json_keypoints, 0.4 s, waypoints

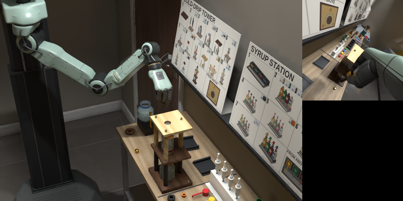R 524 534 359, 0 0 -100, 100 3 0, 6, tips 19 38 148, 21 73 150, 8 54 76, -13 51 67. Base. Camera 2197 -163 1520, -79 30 -54, 36 93 -1
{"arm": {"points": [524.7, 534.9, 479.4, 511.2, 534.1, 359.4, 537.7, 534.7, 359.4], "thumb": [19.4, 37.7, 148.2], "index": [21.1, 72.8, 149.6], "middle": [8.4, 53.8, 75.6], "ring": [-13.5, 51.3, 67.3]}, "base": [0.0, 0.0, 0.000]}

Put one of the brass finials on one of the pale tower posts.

{"arm": {"points": [604.9, 557.4, 530.2, 594.7, 556.2, 410.2, 614.6, 558.7, 410.1], "thumb": [19.8, 46.3, 145.6], "index": [22.1, 64.9, 147.3], "middle": [8.3, 52.9, 76.1], "ring": [-13.5, 51.3, 67.2]}}
